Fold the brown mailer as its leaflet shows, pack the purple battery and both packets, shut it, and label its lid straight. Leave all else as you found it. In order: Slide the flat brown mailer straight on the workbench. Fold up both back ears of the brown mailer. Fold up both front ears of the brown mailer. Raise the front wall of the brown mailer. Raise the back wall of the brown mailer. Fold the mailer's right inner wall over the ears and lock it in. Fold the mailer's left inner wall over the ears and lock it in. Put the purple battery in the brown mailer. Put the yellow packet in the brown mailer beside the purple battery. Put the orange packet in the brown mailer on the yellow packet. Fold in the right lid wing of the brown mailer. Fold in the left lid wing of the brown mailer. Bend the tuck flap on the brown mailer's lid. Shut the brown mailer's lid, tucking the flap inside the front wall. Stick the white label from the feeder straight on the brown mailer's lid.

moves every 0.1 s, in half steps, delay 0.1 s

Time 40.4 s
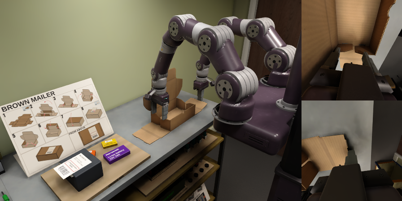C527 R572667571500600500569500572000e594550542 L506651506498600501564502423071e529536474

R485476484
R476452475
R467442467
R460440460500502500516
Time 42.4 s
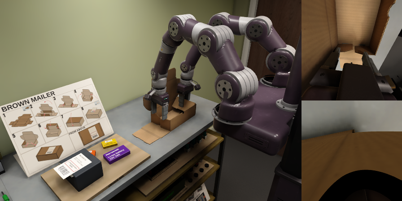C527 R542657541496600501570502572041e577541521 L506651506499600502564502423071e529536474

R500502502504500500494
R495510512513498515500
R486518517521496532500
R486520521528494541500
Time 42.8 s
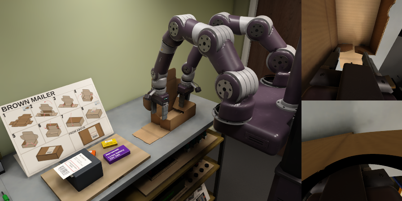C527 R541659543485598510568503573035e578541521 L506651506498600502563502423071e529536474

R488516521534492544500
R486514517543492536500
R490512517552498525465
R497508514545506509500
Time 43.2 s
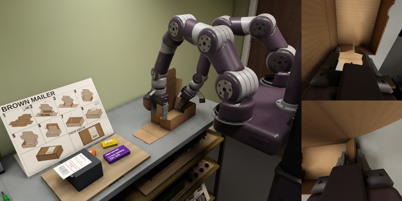C527 R538662547460584536564498576034e579547518 L506651506498600502564502423071e529536474

R503504510531512495500
R500504502513510495500
R496504496502504498500
R496504496502502500500
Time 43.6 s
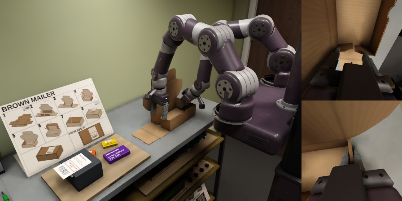C527 R540662549462580546569491572016e577549515 L506651506498600501564502423071e529536474

hold
hold
R498512500504500496508
R500518502
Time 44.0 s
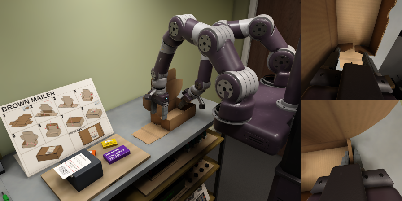C527 R540662549461580546569492572015e577549515 L506651506498600501564502423071e528536474

R502526502
R502526502502502496508
R500528502
R498528502
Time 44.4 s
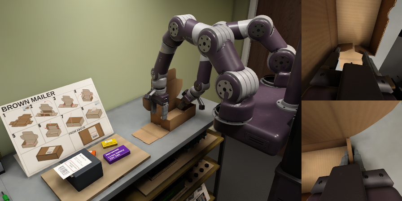C527 R540664549464581547570490571018e576551515 L506651506498600502564502423071e528537474

R498526502
R498526502
hold
hold
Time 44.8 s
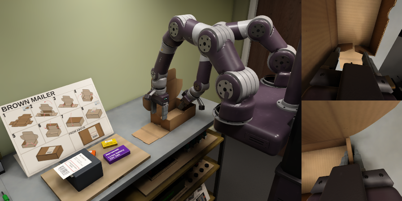C527 R540664549464581546570491571017e576551516 L506651506498600502564502423071e528537474

hold
hold
R500518504 L499490488
R502512504 L492464481496496498500
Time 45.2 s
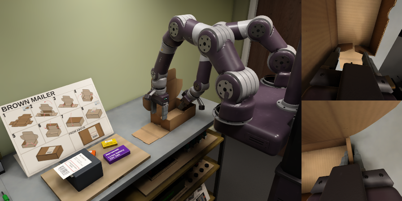C527 R540665549464582545570491571017e576550516 L506650505499600501564501423071e528536473

L476462475498474498500
L469480465498452498494
L466494460498440500500
L466500462500438502487
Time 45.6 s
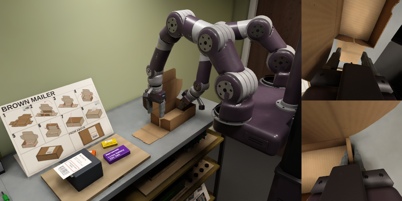C527 R540664549464581546570490571017e576550516 L500645498500600500584500445065e525532468

L466504462500438502500
L468506463498438500486
L468512463498438500500
L467518465500438500486
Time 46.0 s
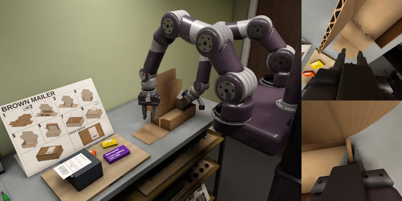C527 R540664549464581546570490571017e576550516 L492647490500600500599500488038e520532464

L469524467500438502500
L471528469498438502486
L473530471500438502500
L471530471500438502490
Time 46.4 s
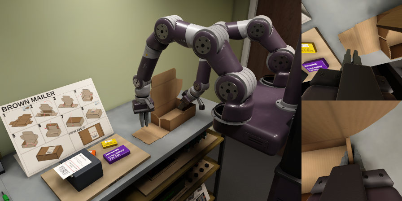C527 R540664549464581546570490571017e576550516 L486653483500600500594500534010e514537461

L473532471500438500500
L475534473500442500500
L478542476500458502500
L482548480500476502500
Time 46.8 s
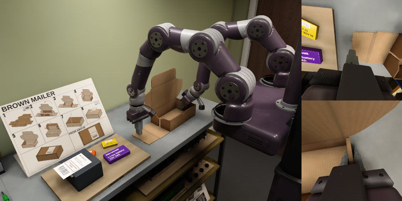C527 R540664549464581546570490571017e576550516 L480661477500600500573500568000e509543458

L491544489
L498532498
L502516500
hold
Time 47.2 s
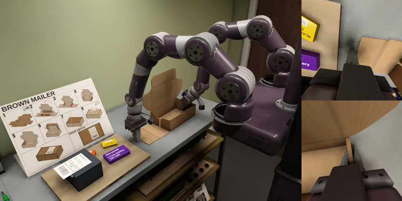C527 R540664549464581546570490571017e576550516 L478668476500600500570500571000e506549458

hold
L510500505
L513498509
L511498509
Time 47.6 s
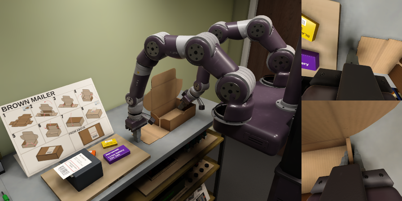C527 R540664549464581546570490571017e576550516 L479668477500600500570500572000e507549459

hold
hold
L504498502
L504498504
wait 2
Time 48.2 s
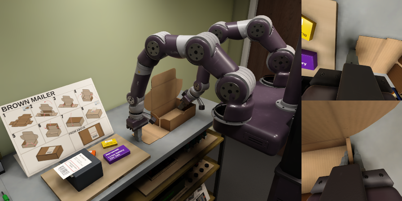C527 R540664549464581546570490571017e576550516 L480667477499600500570500571000e507549459

L504488504
L506478505
L509466507
L513456511
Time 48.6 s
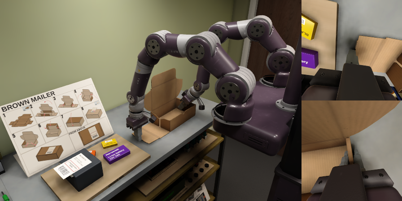C527 R540664549464581546570490571017e576550516 L480665477499600500570500571000e508545459

L516454518
L522458522
L525462527
L524472525
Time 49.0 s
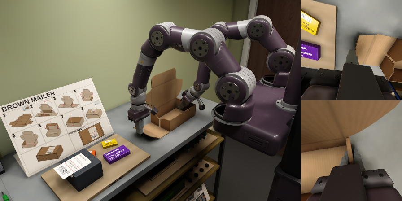C527 R540664549464581546570490571017e576550516 L483655480499600500570501572000e513538460

L502502502500500498500
L478534476
L473562469
R502514502506498503500 L480572478
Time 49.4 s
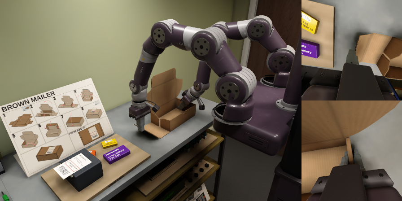C527 R540664549464581546570490571017e576550516 L481658479500600500570500572000e509543459

L495548493
L507512507
L516476516
L524452523
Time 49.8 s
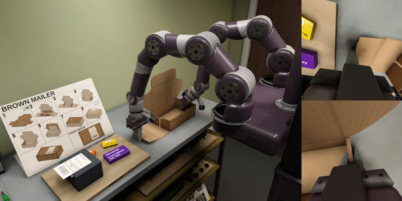C527 R540664549464581546569490571017e576550516 L480665478500600500570500572000e508546460

L533442531
L540440538500500500516
L544436543
L548432545500500498529
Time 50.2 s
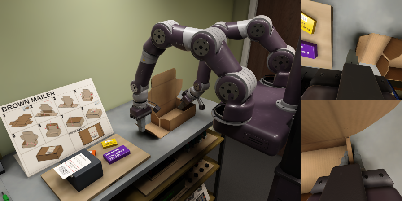C527 R540664549464581546569490571017e576550516 L486653484499600500570501572016e517535462

L549438549
L553450554500500498520
L555470556
L553490556502500498516
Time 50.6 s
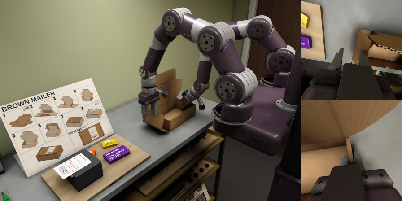C527 R540664549464581546569490571017e576550516 L497641494500600500570500572056e526528465

L545516547511500489500
L538536538522500478500
L531550531527500475500
L525554527522500478481
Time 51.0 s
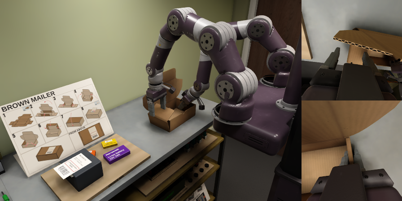C527 R540664549464581546569490571017e576550516 L506645504509599510569486571072e525533468

L520546518507500493500
L513534509491500509472
L504528502481500524500
L494524499482500534494
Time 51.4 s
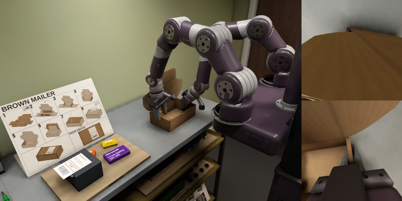C527 R540664549464581546569490571017e576550516 L509654508511599511569485571041e526539473

L483522504505500535500
L478522514529502531500
L475526513541508532500
R502514502 L477520512541508534500
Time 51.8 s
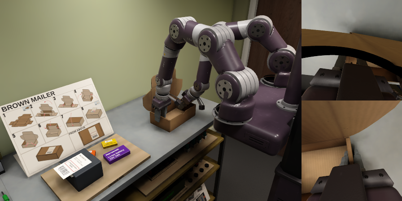C527 R540664549464581546569490571017e576550516 L506658509487597519571495570035e529540474

L481512508528504541500
L485508505513496548500
L486508501503490551465
L487508493498492536500
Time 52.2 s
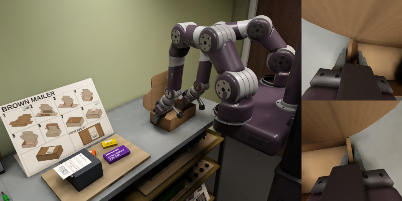C527 R540664549464581546569490571017e576550516 L503661511460584536572505569035e535546479

L485506484498496516500
L489508487500498504500
L496510496500498500500
L496508496500498500500
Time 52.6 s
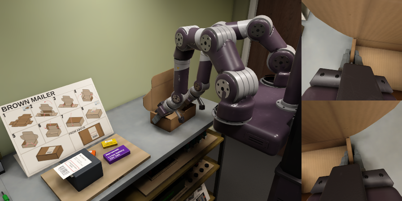C527 R540664549464581546569490572017e576550516 L501661510451579537570510571015e535547478

hold
hold
L496516496496500504508
L496522496
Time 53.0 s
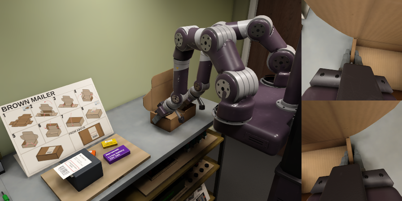C527 R540664549464581546569490572017e576550516 L501661510452579537570508571015e535547478

L496530496
L496526496498500502508
L496526496
L496526498
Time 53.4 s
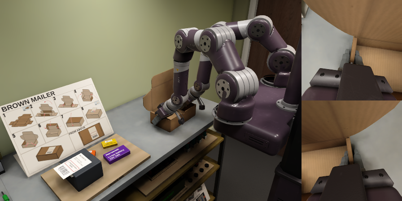C527 R540664549463581546569490572017e576550516 L501663510452580536569510571018e535550479

L496524498
L496526498
hold
hold
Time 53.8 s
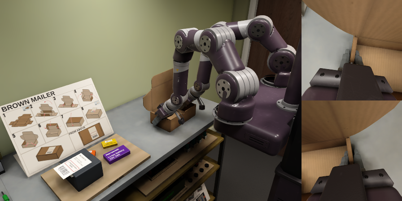C527 R540664549463581546569490572017e576551516 L501664510453581535569510571017e534550479

R498520498497500510510 L498524502510500497510
R494524495488500517513 L502522504517500490513
R496522496490500515500 L500518504517504492500
R500516500495496512508 L498514502512506497508
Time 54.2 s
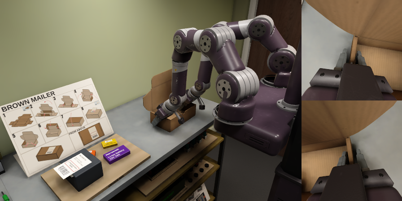C527 R540664548459582541570499572030e578550518 L502664510458582540570501572030e532549477

R500502502495492512500 L494500499512508497500
R502488502493492509506 L494486499511510491506
R504476500488494499500 L498476496500508484500
R508460497482498482500 L505458492484502480500
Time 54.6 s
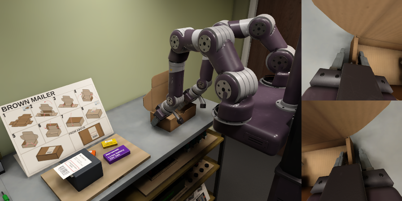C527 R540663548455583533567507574044e582547520 L502662511466583545573493568044e529545473

R515448491473502467500 L512448485466498474500
R517440488468502457500 L516440485457498467500
R517434488465504450500 L518434486452498463500
R517432490467502450500 L514430483453498465500
